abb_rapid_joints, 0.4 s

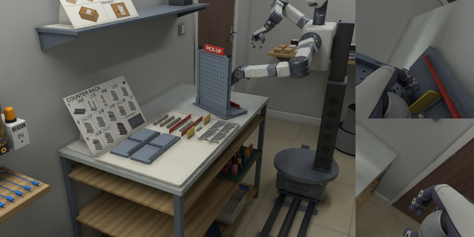R joints 122 14 -94 119 84 -90 108, 417 33 296, 0 0 -100, 100 -7 0, 32, tips 15 23 124, 24 71 125, 6 70 125, -10 40 66, -21 39 60. L joints -25 82 12 99 86 -34 -29, 505 512 68, 20 18 -96, -87 48 -9, 41, tips 15 -19 124, 24 -75 125, 6 -75 125, -10 -40 66, -22 -39 59. Torso joints 666. Base. Camera -138 2373 791, 41 -82 -40, -90 -44 -2
T_ROB_R: MoveAbsJ [122.1,14.0,-94.2,118.9,84.0,-90.0,108.4], vmax, fine, tool0;
T_ROB_R: g_MoveTo 32.0;
T_ROB_R: Set_thumb [14.9,23.5,124.1];
T_ROB_R: Set_index [23.5,70.6,125.1];
T_ROB_R: Set_middle [5.9,70.4,125.1];
T_ROB_R: Set_ring [-9.7,40.2,65.6];
T_ROB_R: Set_little [-21.3,39.3,59.8];
T_ROB_L: MoveAbsJ [-24.9,81.8,12.0,99.3,86.0,-34.1,-28.8], vmax, fine, tool0;
T_ROB_L: g_MoveTo 41.4;
T_ROB_L: Set_thumb [14.9,-18.8,123.9];
T_ROB_L: Set_index [23.6,-75.3,125.1];
T_ROB_L: Set_middle [6.1,-75.2,125.3];
T_ROB_L: Set_ring [-9.7,-40.4,65.6];
T_ROB_L: Set_little [-21.5,-39.1,59.3];
Set_torso [665.8];
Set_base [0.0,0.0,0.0];

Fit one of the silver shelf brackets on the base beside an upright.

T_ROB_R: MoveAbsJ [122.2,16.1,-93.8,120.2,84.5,-89.8,106.5], vmax, fine, tool0;
T_ROB_R: g_MoveTo 32.3;
T_ROB_R: Set_thumb [14.8,23.6,124.1];
T_ROB_R: Set_index [23.5,70.5,125.1];
T_ROB_R: Set_middle [5.7,70.3,125.2];
T_ROB_R: Set_little [-21.1,39.3,59.9];
T_ROB_L: MoveAbsJ [-28.7,76.1,27.8,103.4,85.3,-48.1,-32.0], vmax, fine, tool0;
T_ROB_L: g_MoveTo 42.7;
T_ROB_L: Set_thumb [15.0,-17.9,123.9];
T_ROB_L: Set_index [23.6,-75.9,125.1];
T_ROB_L: Set_middle [6.1,-75.7,125.2];
T_ROB_L: Set_ring [-9.7,-40.4,65.8];
T_ROB_L: Set_little [-21.3,-38.3,59.2];
Set_base [0.0,0.1,0.0];
